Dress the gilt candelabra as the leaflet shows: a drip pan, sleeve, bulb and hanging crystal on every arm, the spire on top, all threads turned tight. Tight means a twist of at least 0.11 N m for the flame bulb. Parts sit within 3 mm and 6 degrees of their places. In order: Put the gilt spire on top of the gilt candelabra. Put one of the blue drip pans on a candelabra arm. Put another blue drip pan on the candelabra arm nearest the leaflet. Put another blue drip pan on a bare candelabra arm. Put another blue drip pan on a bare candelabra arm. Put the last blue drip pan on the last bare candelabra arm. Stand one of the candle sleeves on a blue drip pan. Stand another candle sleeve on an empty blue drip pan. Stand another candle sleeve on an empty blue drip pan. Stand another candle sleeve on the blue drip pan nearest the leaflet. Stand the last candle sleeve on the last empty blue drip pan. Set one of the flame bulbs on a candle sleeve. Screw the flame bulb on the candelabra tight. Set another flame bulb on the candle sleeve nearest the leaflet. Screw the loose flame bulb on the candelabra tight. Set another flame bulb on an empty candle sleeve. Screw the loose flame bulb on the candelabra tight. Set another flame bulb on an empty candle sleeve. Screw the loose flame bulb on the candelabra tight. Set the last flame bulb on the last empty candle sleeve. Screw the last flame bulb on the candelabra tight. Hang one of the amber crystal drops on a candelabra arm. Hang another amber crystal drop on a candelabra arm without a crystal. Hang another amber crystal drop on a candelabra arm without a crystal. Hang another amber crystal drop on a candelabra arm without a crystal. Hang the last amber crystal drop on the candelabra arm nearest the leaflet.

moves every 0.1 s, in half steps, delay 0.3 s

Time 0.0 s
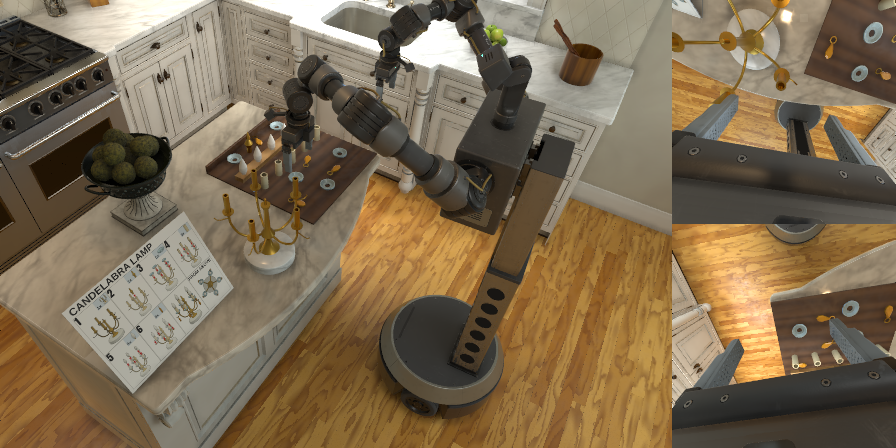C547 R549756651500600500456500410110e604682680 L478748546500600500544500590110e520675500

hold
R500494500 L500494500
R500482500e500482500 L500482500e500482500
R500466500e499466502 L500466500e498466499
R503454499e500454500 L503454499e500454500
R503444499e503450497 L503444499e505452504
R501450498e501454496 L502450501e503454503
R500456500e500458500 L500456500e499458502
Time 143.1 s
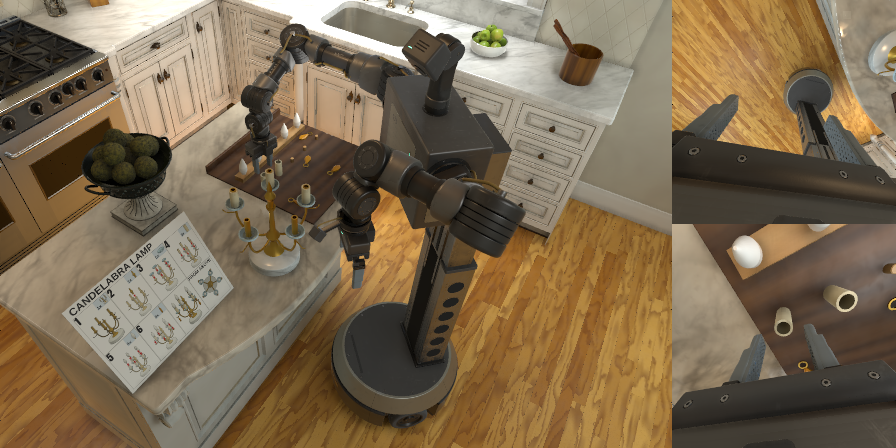C547 R441813610500600500567500574050e471710652 L515729432500600500477500597110e568656400

R501520498
R499528497499500502494
R501536498
R500540500500500500489
R501538498
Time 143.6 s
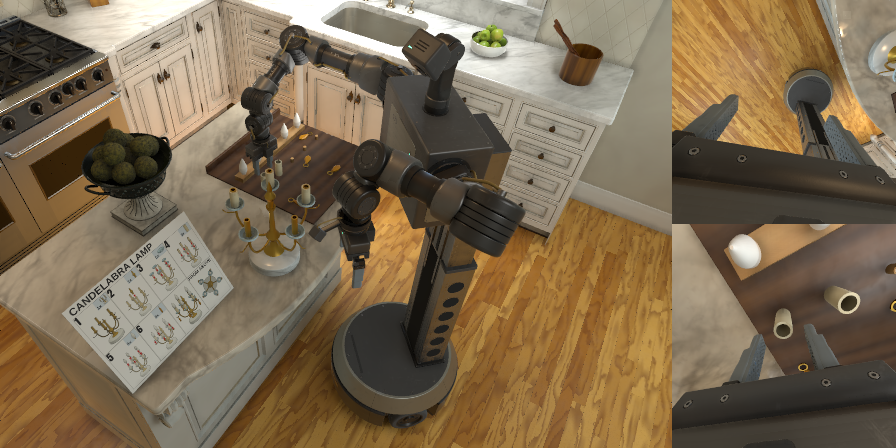C547 R441817610500600500567500574050e470713651 L515729432500600500477500597110e568656400

R500532500
R500522500
R500512500
hold
R500500500500500500497
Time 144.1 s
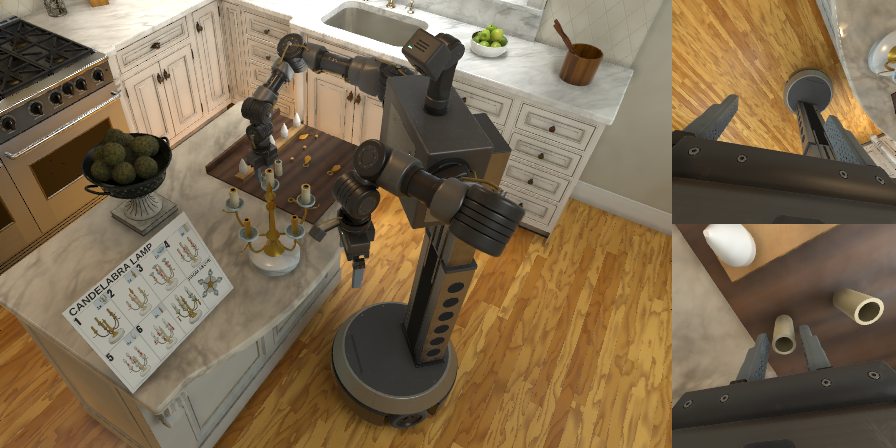C547 R441825609500600500567500574039e469719649 L515729432500600500477500597110e568656400

R500500500
hold
R500500500500500500484
hold
hold
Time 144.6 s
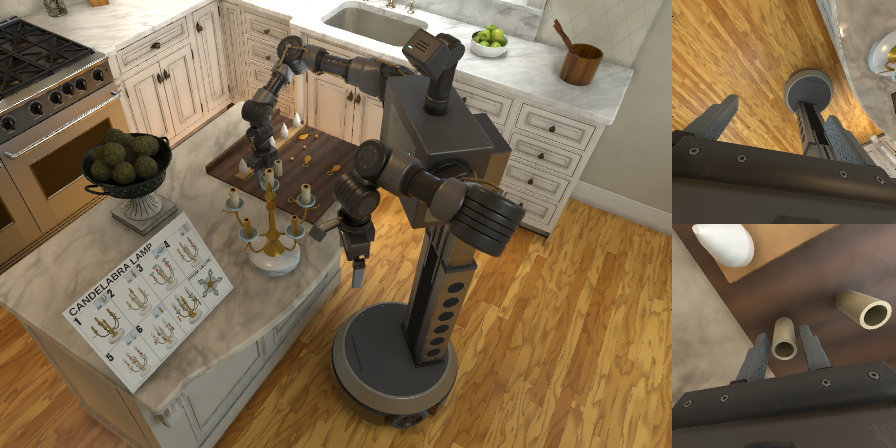C547 R441826609500600500567500574036e469719649 L515729432500600500477500597110e568656400

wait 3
R500492500
R500482500
R502466501
R503450499
R499430491
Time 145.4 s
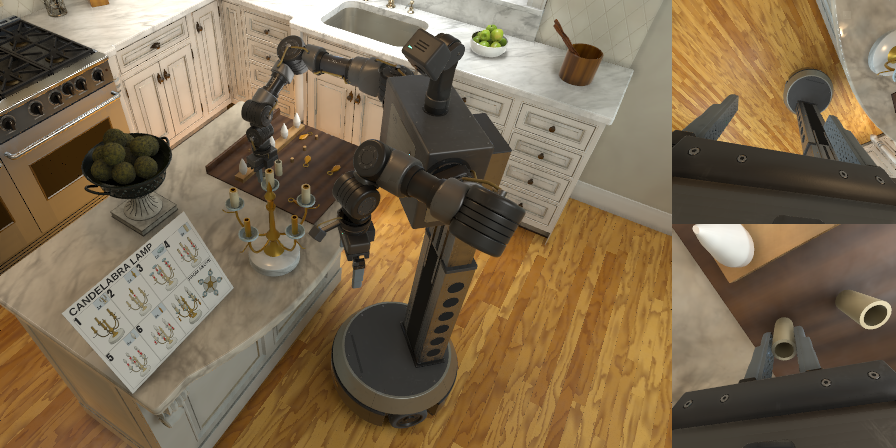C547 R440825609500600500567500574026e469718649 L515729432500600500477500597110e568656400

R500416483
R499410468
R497410453
R496410437
R497414429e481444451
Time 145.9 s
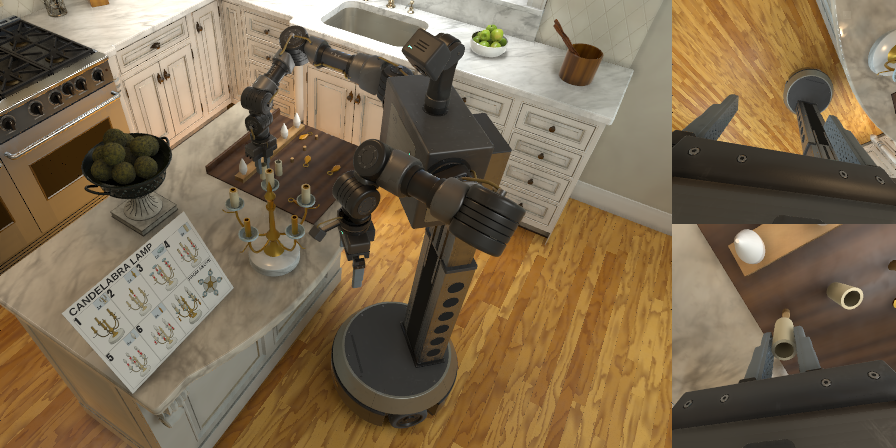C547 R440808607500600500567500574026e470708651 L515729432500600500477500597110e568656400

R498420421e481434440
R497422416e482430430
R499428413e483440426
R500432409e488440424
R501434405e494438415
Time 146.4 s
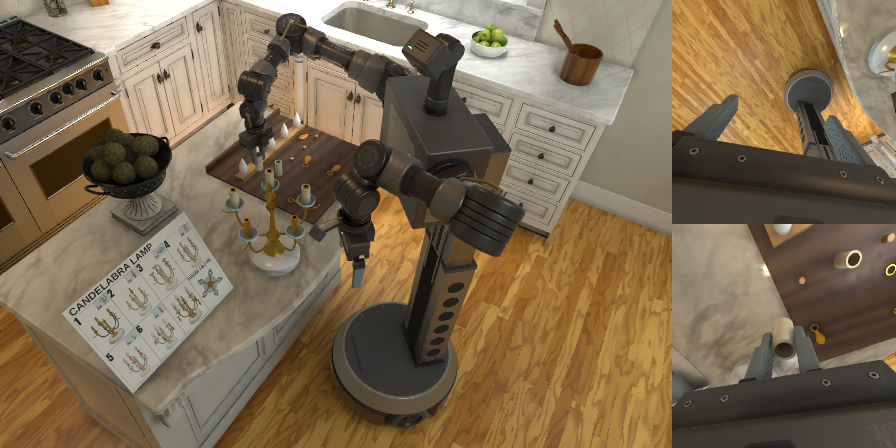C547 R439784587500600500567500574026e466692637 L515729432500600500477500597110e568656400

R502438403e496446414
R503442399
R505446400
R506450398e509456406
R506452396e516454400
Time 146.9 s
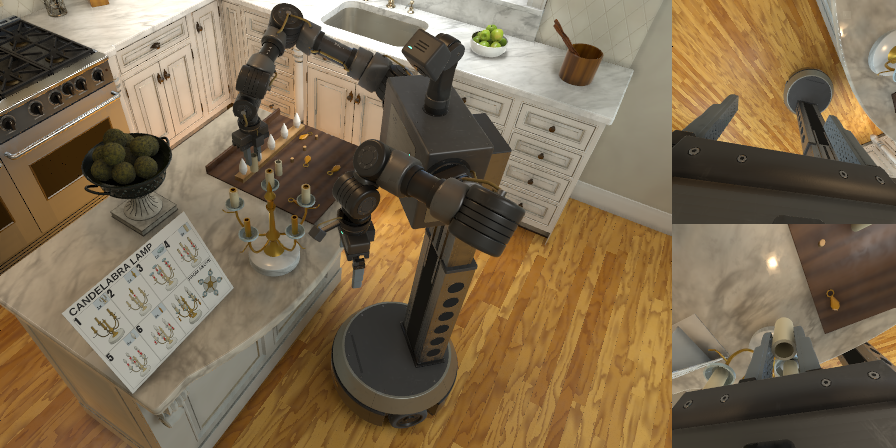C547 R440768564500600500567500574026e464678615 L515729432500600500477500597110e568655400

R509456395e518468400
R510460391e518482400
R510464391e523486398
R510466391
R510472393
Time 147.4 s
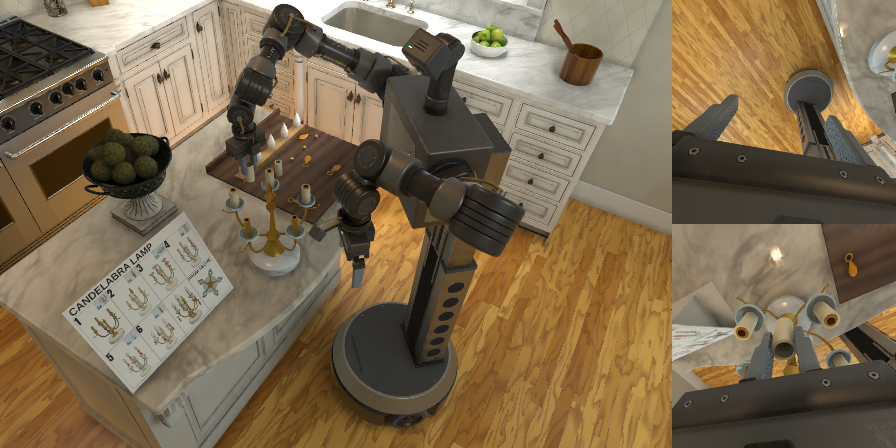C547 R442754534501600500567499574026e467669589 L515729432500600500477500597110e568656400

R508474399e545492395
R504478415e547494408
R502482433e539502425
R501488456
R497492473
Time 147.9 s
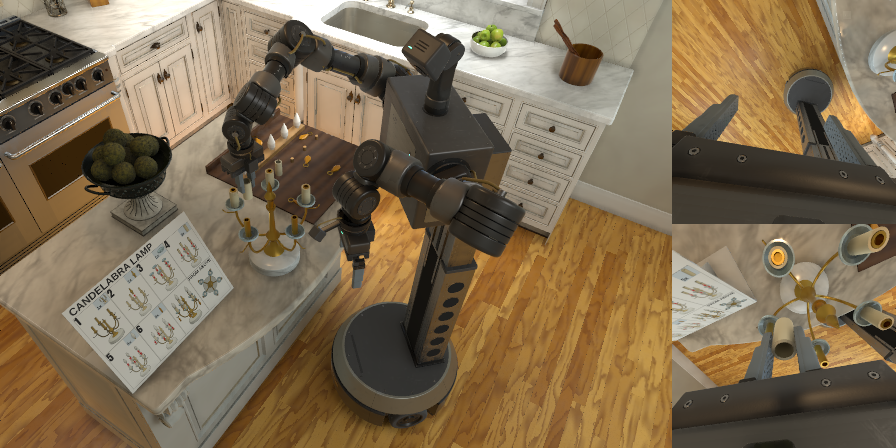C547 R444747507501600500567499574026e477667561 L515729432500600500477500597110e568656400

R497496490
hold
hold
hold
hold
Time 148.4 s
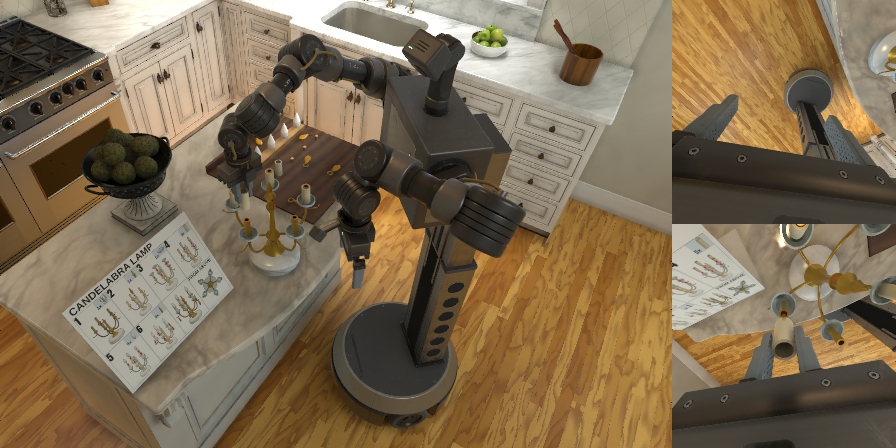C547 R444745500501600500567500574026e481669553 L515729432500600500477500597110e568656400

R500504500
R499510502
R499520502
R500528500
R500534500
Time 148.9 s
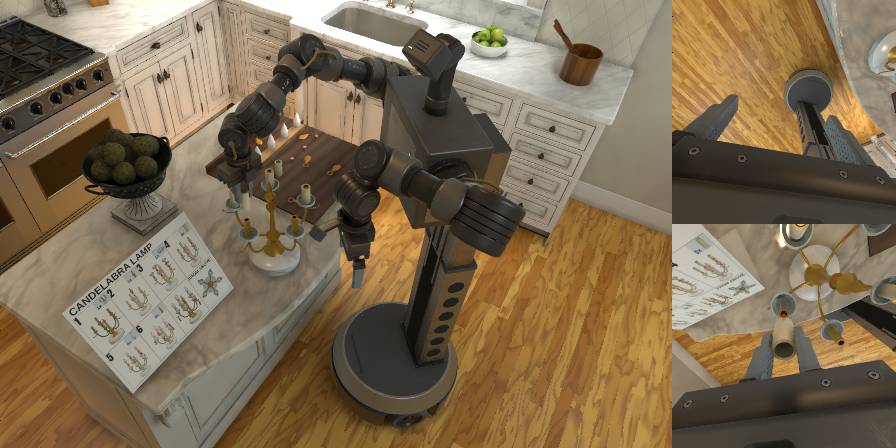C547 R444746500500600500567500574026e481669553 L515729432500600500477500597110e568656400

R502536501
R502536501
R499532502
R499524502
R500516500
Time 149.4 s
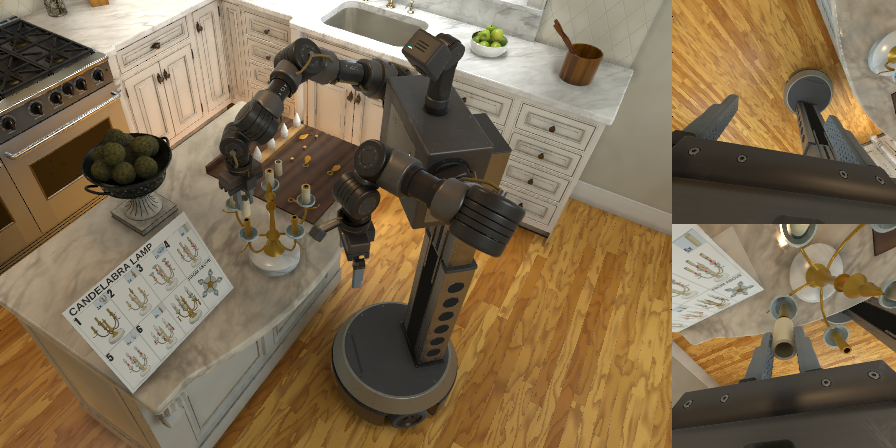C547 R444755500500600500567500574026e478674554 L515729432500600500477500597110e568656400

R500508500
R500504500
hold
hold
R502506501
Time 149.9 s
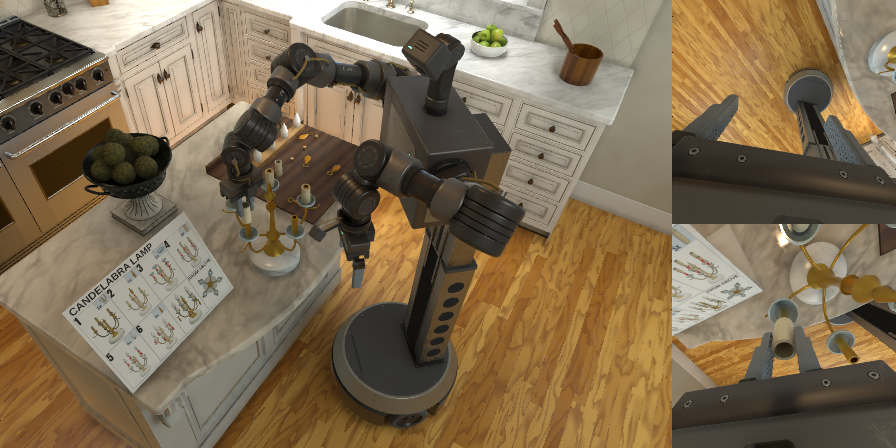C547 R444759500501600500567500574026e476676554 L515729432500600500477500597110e568656400

R502512501
R500524500
R500534500
R499542502
R499546502
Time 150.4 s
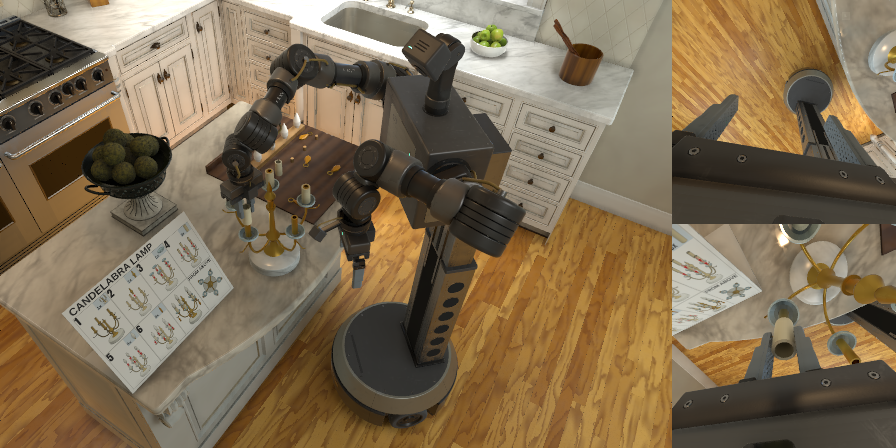C547 R444763500501600500567500574026e475678554 L515729432500600500477500597110e568656400

R500540500
R500532500
R500518500
R502510501
hold
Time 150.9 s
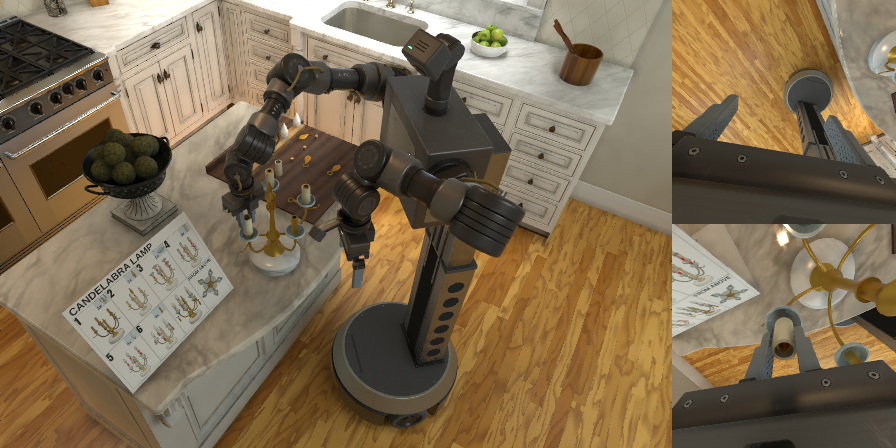C547 R444772500501600500567500574026e472684554 L515729432500600500477500597110e568656400

hold
hold
R499500502500500500518
hold
R500500500
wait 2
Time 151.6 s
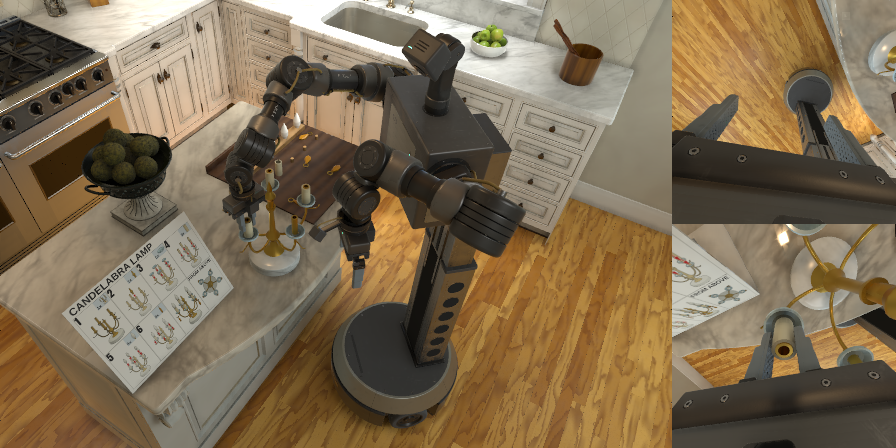C547 R444773500500600500567500574029e472685554 L515729432500600500477500597110e568656400

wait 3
R500494500
R500486500
R500472500
R501462503
R500448506
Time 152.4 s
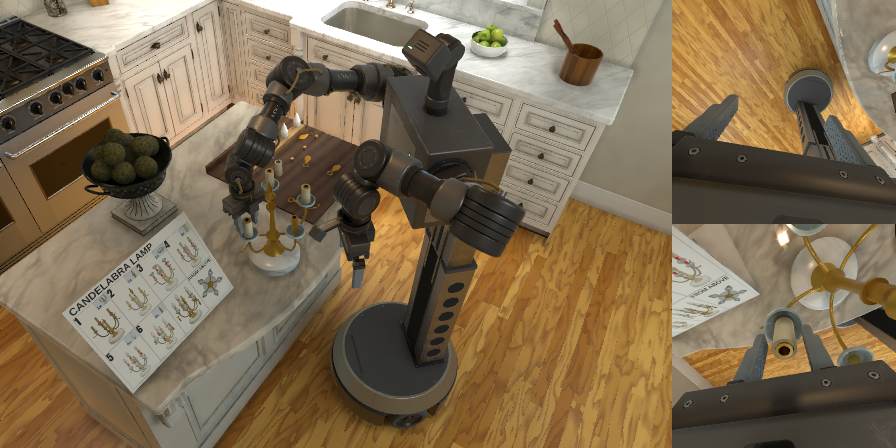C547 R444773500500600500567500574044e472685554 L515729432500600500477500597110e568656400

R497440516
R493442538
R489450562e492452559
R486466582e485458579
R485482597
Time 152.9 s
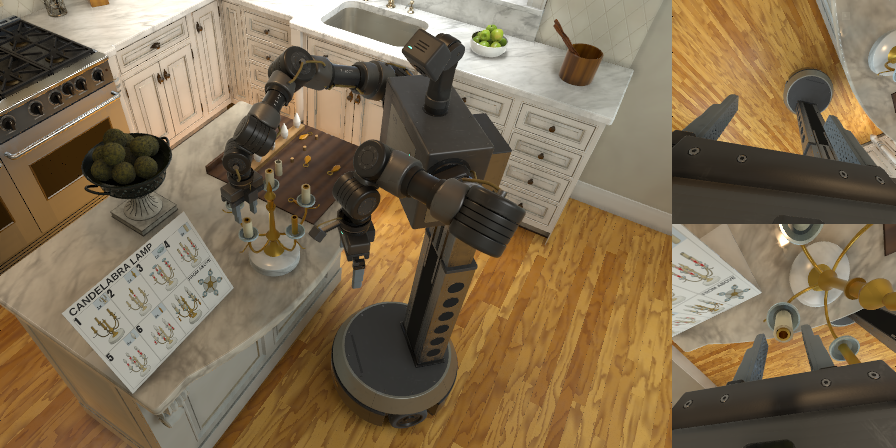C547 R443759504500600500567500574044e474676558 L515729432500600500477500597110e568656400

R489496604
R490504607
R495516611
R499524612500502500503e487498605
R502530611
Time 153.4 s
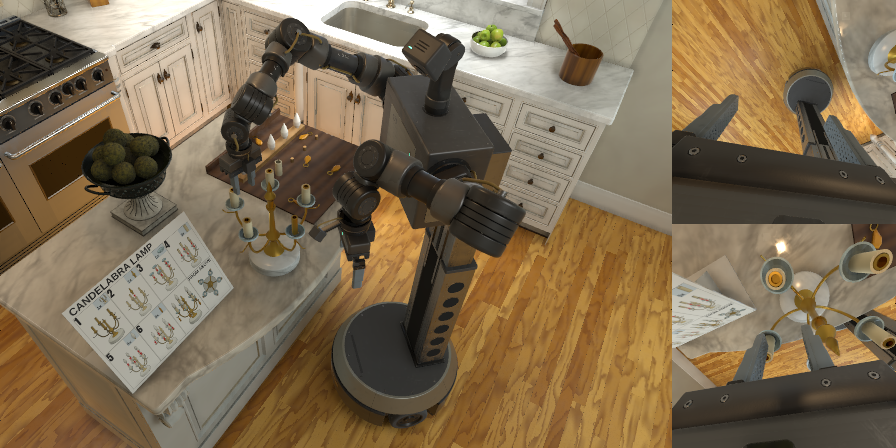C547 R440755528500600499567500574044e469669583 L515729432500600500477500597110e568656400

R504532609
R505536608
R507542606
R511546603
R513550604
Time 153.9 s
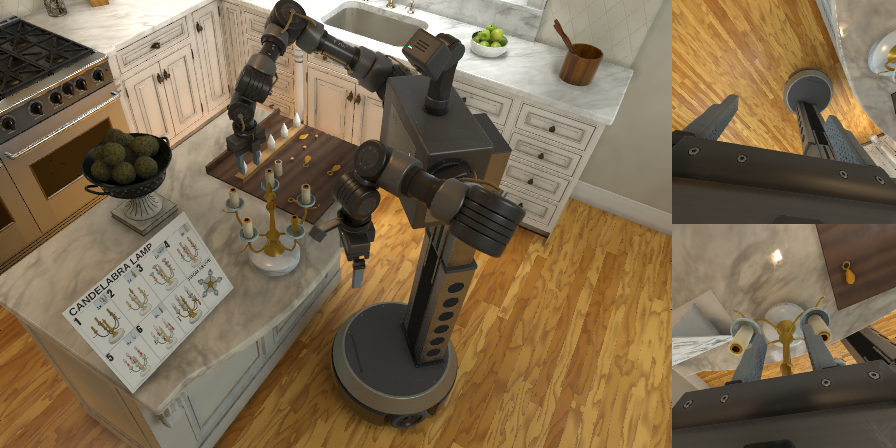C547 R440762555500600499568501574047e466671611 L515729432500600500477500597110e568656399

R514552600
R515556598e512550587
R515560598502500501500e514560587
R516562594502500501503
R518566593
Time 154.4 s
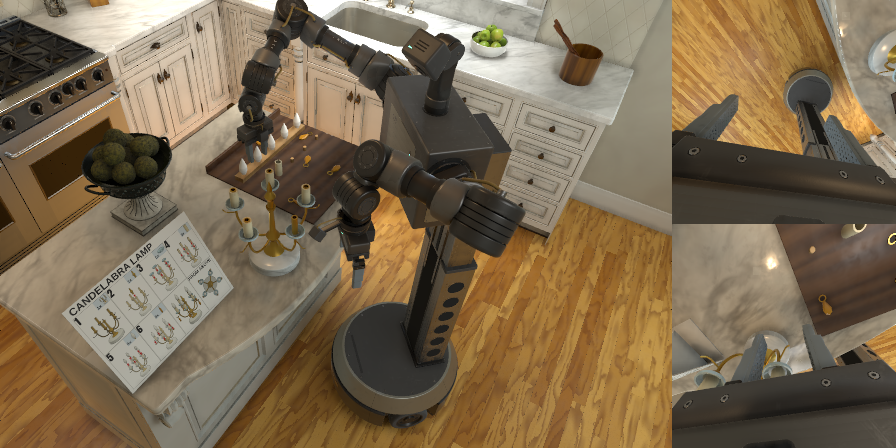C547 R443775582500600499568501574047e468681635 L515729432500600500477500597110e568656399

R518568589e530566578
R518568589
R517570586e536564566
R517572580e538562560
R515570573e537556551
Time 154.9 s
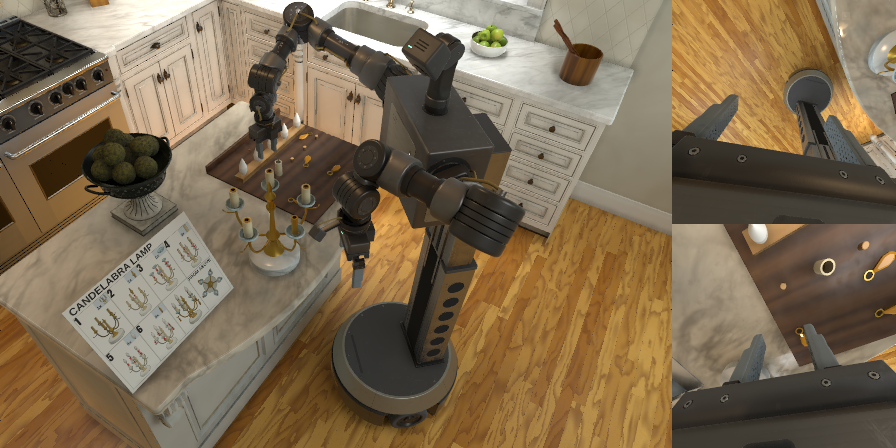C547 R448794609500600500568500574050e475697656 L515729432500600500477500597110e568656399

R514558558e530548536
R510544544e526536530
R507530530
R504518518
R502508507
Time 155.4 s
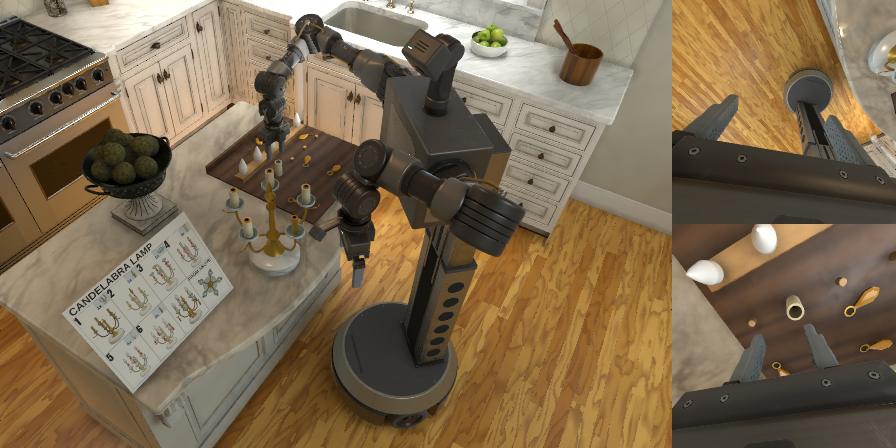C547 R451809626500600500568500574050e484711668 L515729432500600500477500597110e568655400

hold
hold
hold
R500504500
R500510500
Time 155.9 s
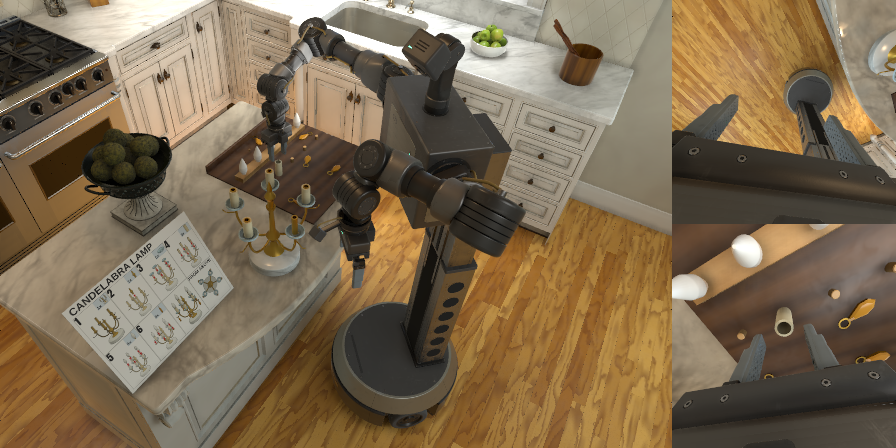C547 R452813629500600500568500574050e485713669 L515729432500600500477500597110e568656400

R500520500
R500528500500500500495
R500536500
R500538500500500500493
R500534500
R500530500
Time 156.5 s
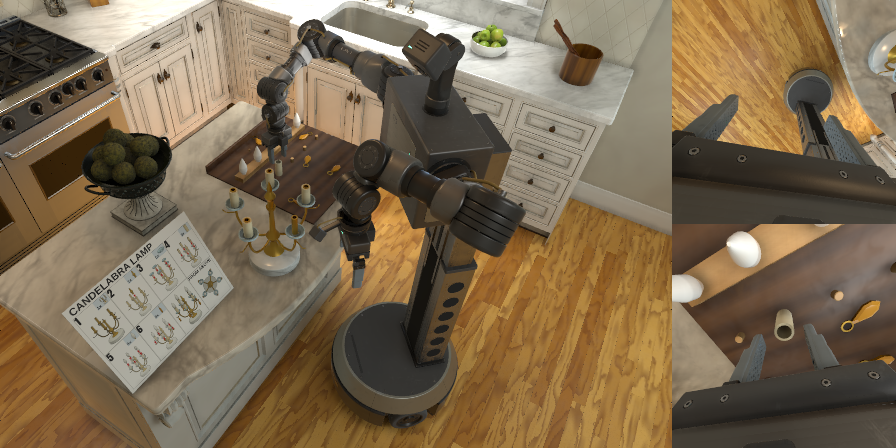C547 R452818629500600500568500574045e484716668 L515729432500600500477500597110e568656400

R500520500
R500512500
hold
hold
R500500500500500500481
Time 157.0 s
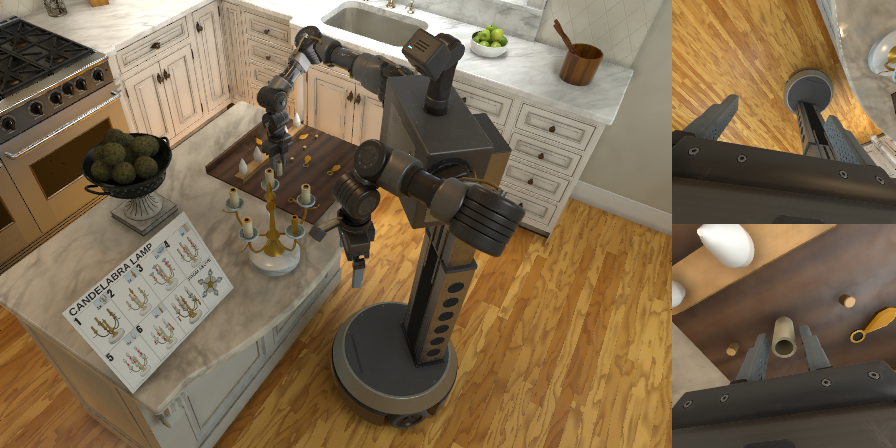C547 R452826629500600500568500574039e483719667 L515729432500600500477500597110e568656400

hold
hold
hold
hold
hold
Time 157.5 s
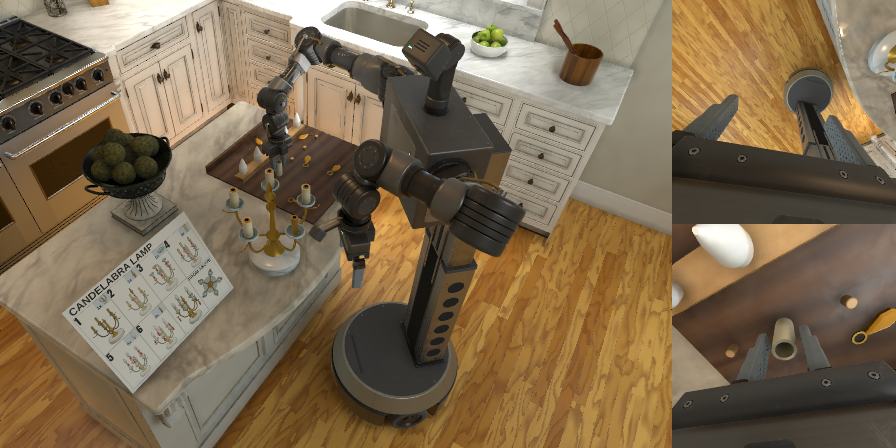C547 R452826629500600500568500574026e483719666 L515729432500600500477500597110e568656400

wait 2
R500492500
R500480500
R501464498
R503448499
R505430491
R509418480e506458506 Le500500500
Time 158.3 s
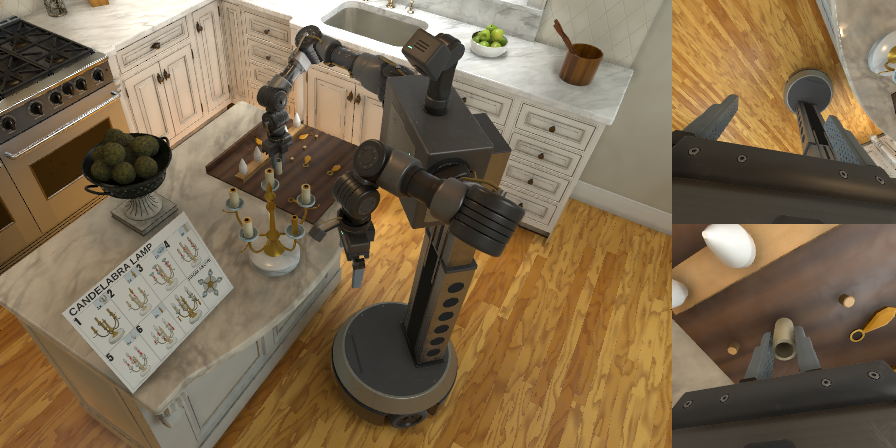C547 R452821629500600500568500574026e484717668 L515729432500600500477500597110e568656400

R516412461e498454495
R521416446e488458485
R524422432e478460473
R524426419e467456461
R525432411e458446443
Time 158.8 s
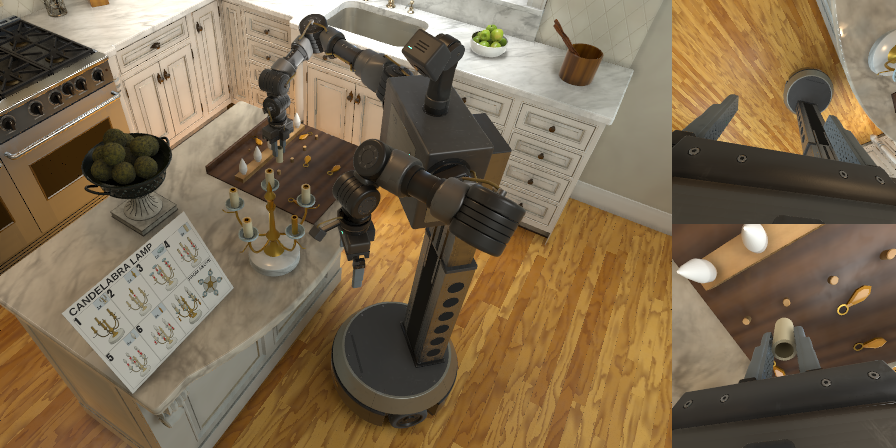C547 R455802622499600500568500574026e485708668 L515729432500600500477500597110e568656400

R526436407e457434434
R525440405e458438426
R524442400e460446420
R523446398e464438409
R520448399e472430403
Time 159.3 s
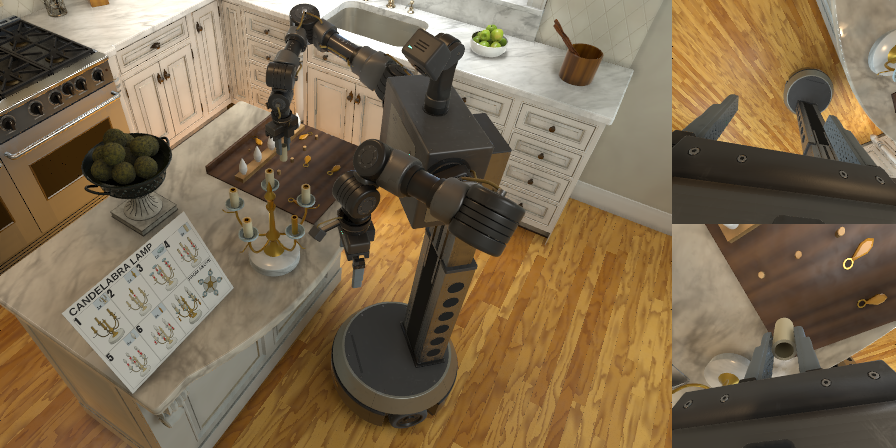C547 R462782596500600501568500574026e475693654 L515729432500600500477500597110e568655400

R518448398e479436402
R518450398e484448406
R517450396e489456405
R515452397e493460404
R513456396e499464404
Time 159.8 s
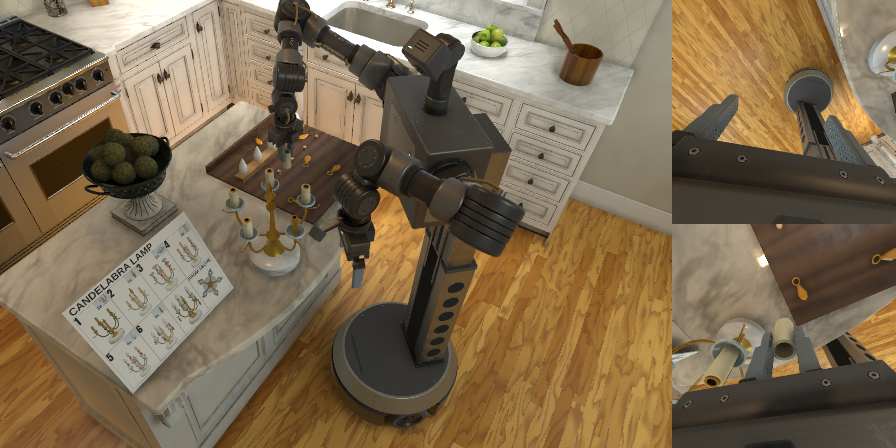C547 R467770572500600501568500574026e468677628 L515729432500600500477500597110e568656400

R513456396e504466404
R514456393e508470403
R514456393e515472403
R514460393e519476403
R513462395e525480405
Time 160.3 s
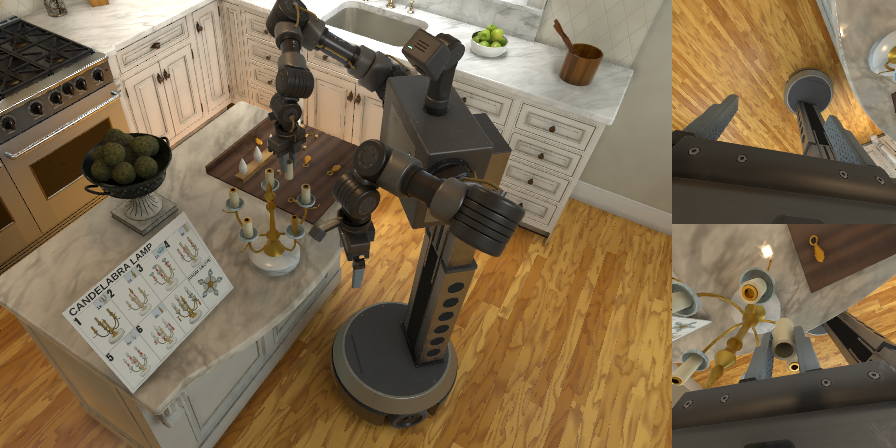C547 R470757544500600501568499574026e468667602 L515729432500600500477500597110e568655400

R516466393e529484404
R518470398e532488407
R518476411e530492419
R517484427e527494435
R512490453e520498456
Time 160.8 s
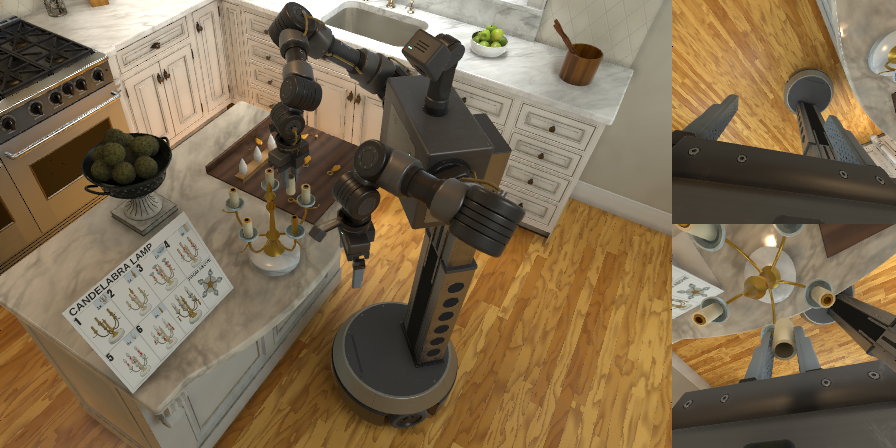C547 R475747514500600501568499574026e475662577 L515729432500600500477500597110e568656400

R507494475
R501498490
R501500498
hold
hold
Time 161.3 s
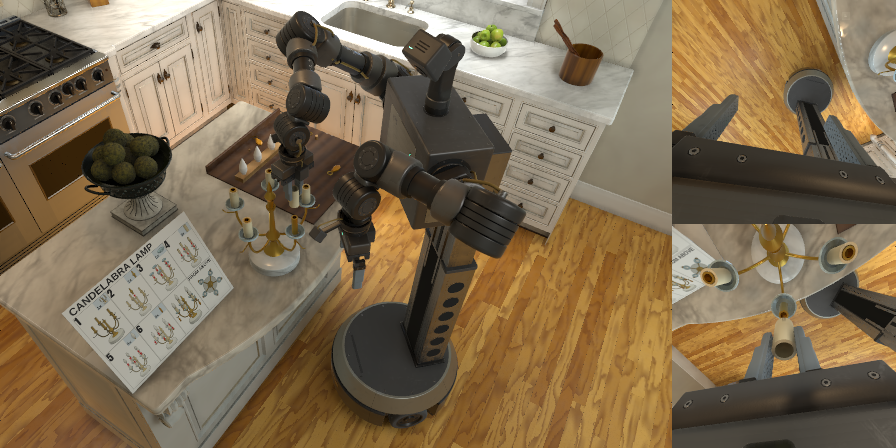C547 R477745504500600500567500574026e479661566 L515729432500600500477500597110e568656400

hold
R500504500
R499510502
R499518502
R499526502
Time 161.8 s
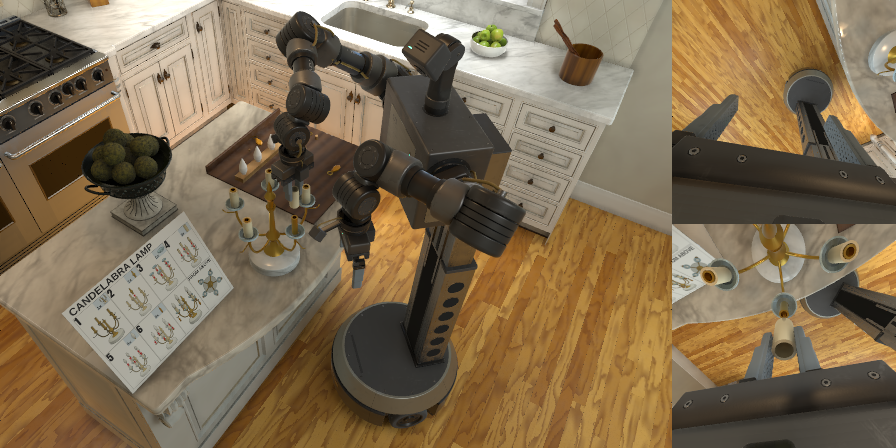C547 R477746504500600500567500574026e479661566 L515729432500600500477500597110e568656400

R499534502
R500538500
R500534500
R500530500
R500522500
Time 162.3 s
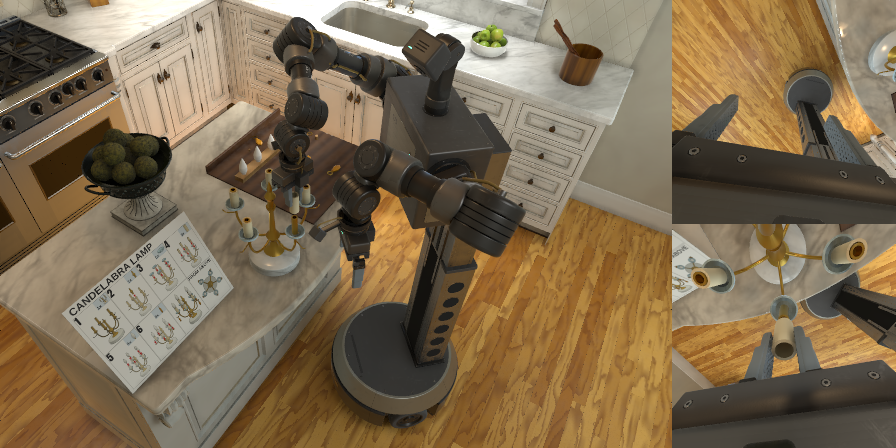C547 R477754504500600500567500574026e476666565 L515729432500600500477500597110e568656400

R502516501
R499510502
hold
hold
R502500501
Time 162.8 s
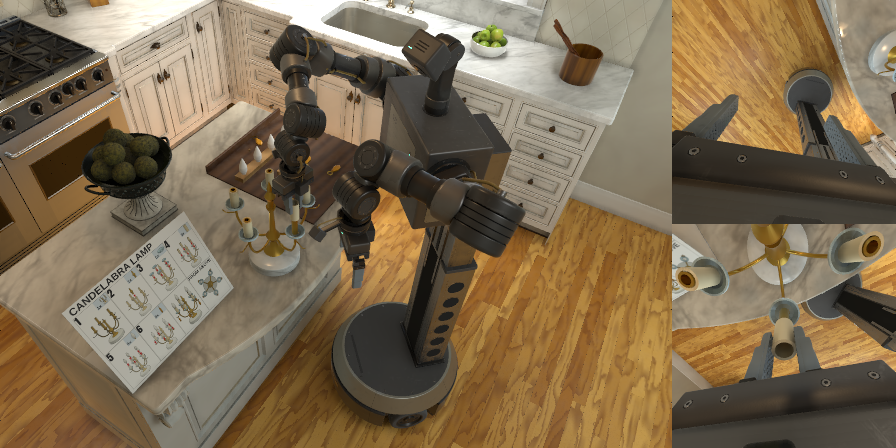C547 R477759504500600500567500574026e474670564 L515729432500600500477500597110e568656400

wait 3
R500504500
R500512500
R500524500
R500534500
R500544500
R499546502
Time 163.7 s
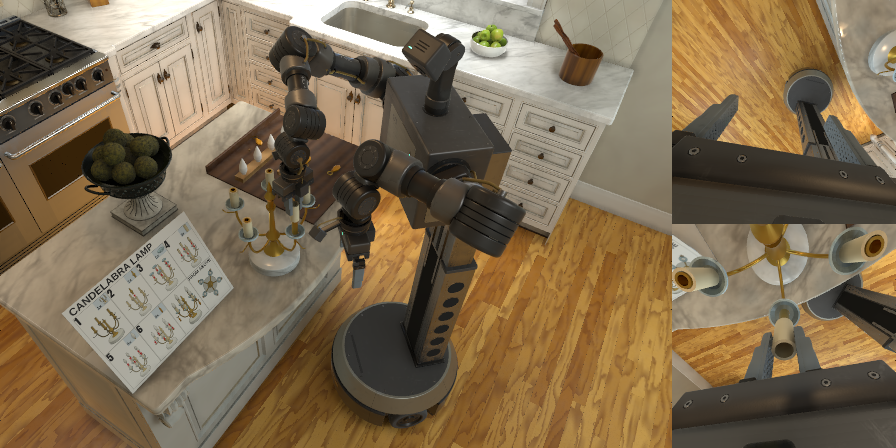C547 R477761504500600500568500574026e474672563 L515729432500600500477500597110e568656400

R499542502
R500532500e496514492
R500518500e500506494
R500508500
R502504501
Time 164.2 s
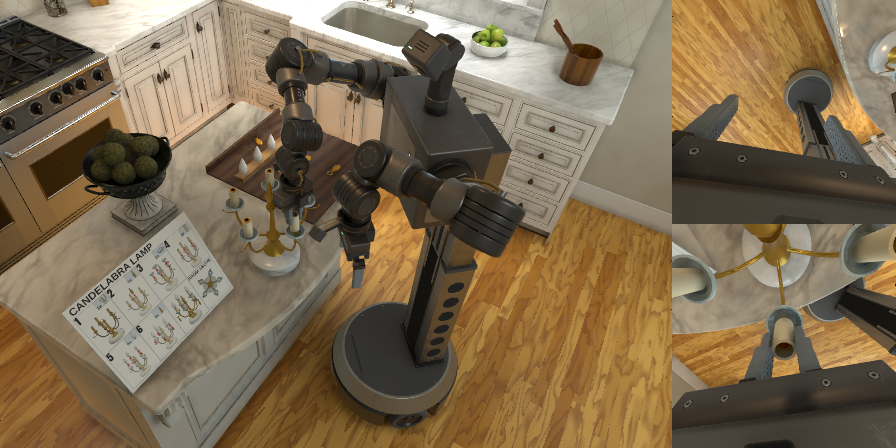C547 R477772504500600500568500574026e471679561 L514729432500600500477500597110e568656400

hold
hold
hold
R500500500500500500518
hold
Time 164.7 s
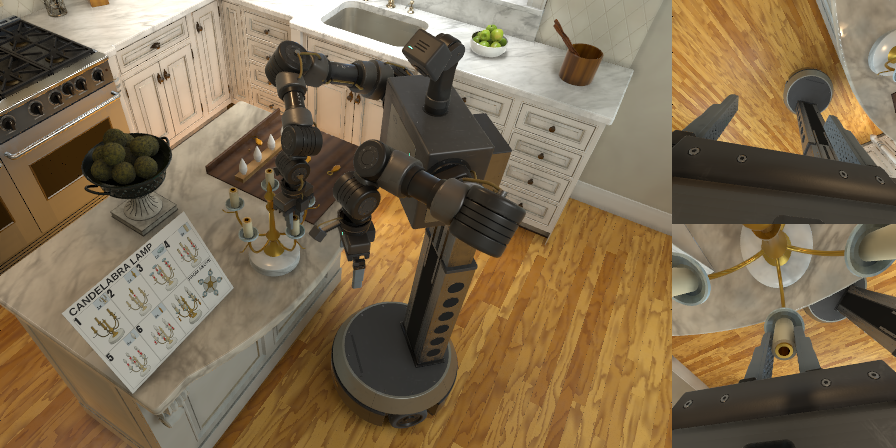C547 R477773504500600500568500574026e471679561 L515729432500600500477500597110e568656400

hold
hold
hold
hold
hold
hold
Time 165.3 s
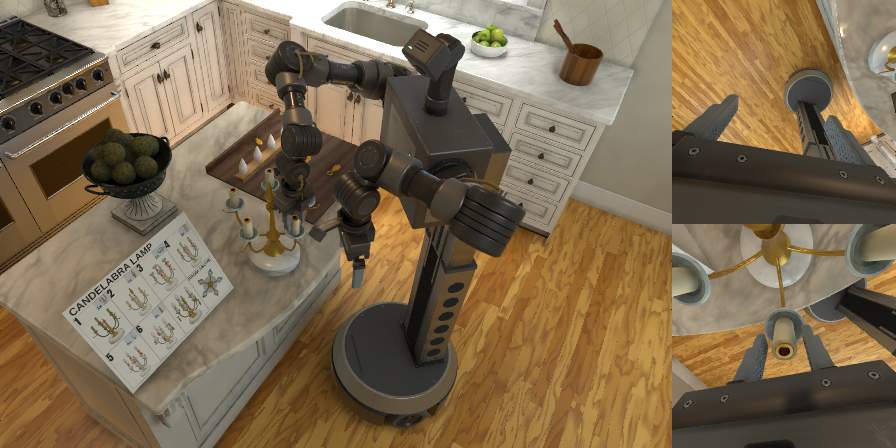C547 R477774504500600500568500574044e471679561 L515729432500600500477500597110e568656400

R500492500
R500484500
R499472502
R499460502500498500500
R501446509500492500500
R502438518500484500500
R501444540500478500500
R499460563500474500503
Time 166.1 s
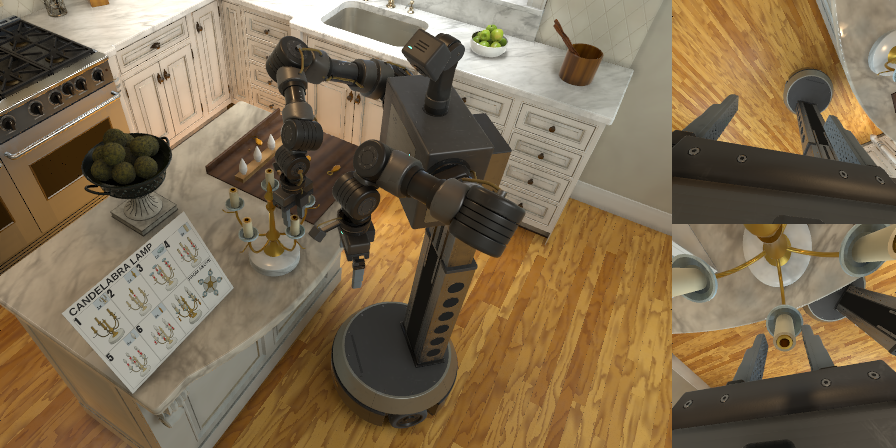C547 R477765505500600500566500575044e473673563 L515729432500600500477500597110e568656400

R496480583500472500500e490470577
R492498595500470500500
R488512602501468498500
R487522605503466499500
R482532606502466501500
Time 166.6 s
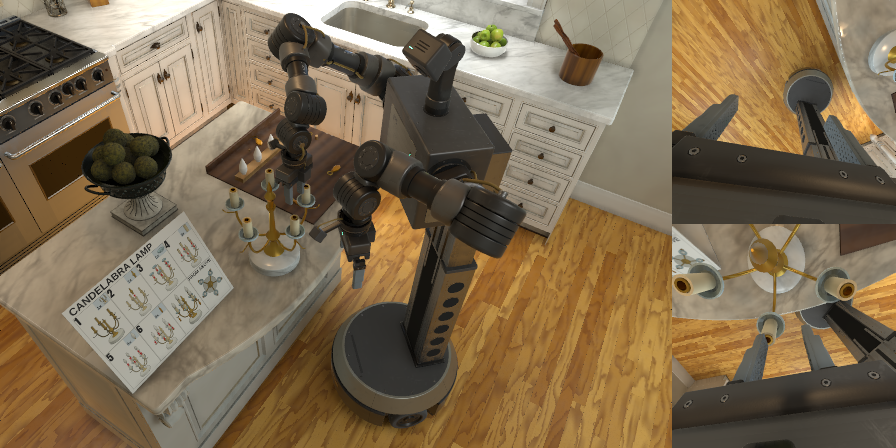C547 R477756519499600500549501587047e471665580 L515729432500600500477500597110e568655399

R480536605500464500500e486518595
R476538604501466498503e491522594
R472540605500466500500e494528595
R468544603502466501500e496534592
R465546600502466501500e499540589
